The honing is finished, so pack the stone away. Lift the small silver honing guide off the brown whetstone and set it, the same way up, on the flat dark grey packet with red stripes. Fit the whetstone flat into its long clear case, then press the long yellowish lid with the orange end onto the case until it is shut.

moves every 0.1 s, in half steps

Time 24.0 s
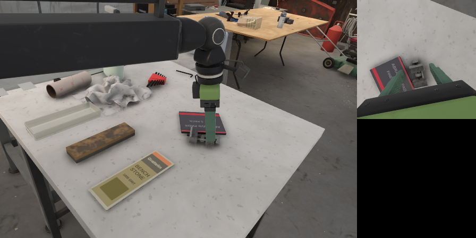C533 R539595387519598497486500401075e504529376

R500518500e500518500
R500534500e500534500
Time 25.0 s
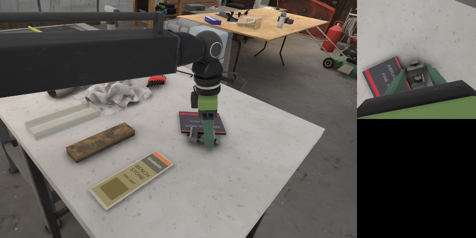C533 R539602387519598497486500401052e504536376

hold
hold
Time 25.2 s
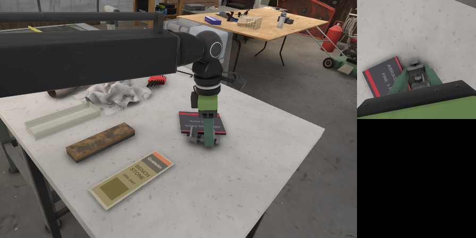C533 R539602387519598497486500401047e504536376

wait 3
R500498500
R500488500e500490500
R500476500e500476500
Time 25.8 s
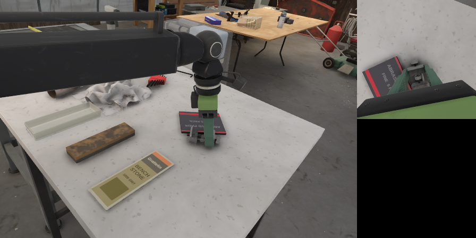C533 R539602386519598497486500401047e504536376

R499464501e500466500
R499468501e500468500
